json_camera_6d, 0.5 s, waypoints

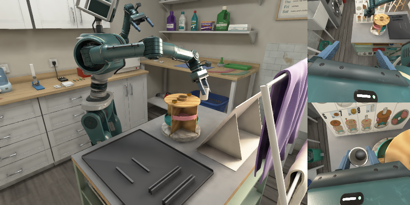R 290 -61 1020, 39 92 3, -64 29 -71, 45. L -58 -536 1312, 60 76 -23, -76 47 -45, 110. Base. Camera 532, -1 -93 -37
{"right": {"position": [0.290, -0.061, 1.020], "rotation": [0.663, -0.253, -0.704, -0.641, 0.293, -0.709], "gripper": 0.045}, "left": {"position": [-0.058, -0.536, 1.312], "rotation": [0.233, -0.446, -0.864, -0.763, 0.466, -0.447], "gripper": 0.110}, "base": [0.000, 0.000, 0.000]}

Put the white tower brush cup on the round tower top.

{"right": {"position": [0.219, -0.106, 0.947], "rotation": [0.579, -0.226, -0.783, -0.741, 0.255, -0.621], "gripper": 0.035}, "left": {"position": [-0.058, -0.537, 1.312], "rotation": [0.234, -0.446, -0.864, -0.763, 0.467, -0.447], "gripper": 0.110}, "base": [0.000, 0.000, 0.000]}
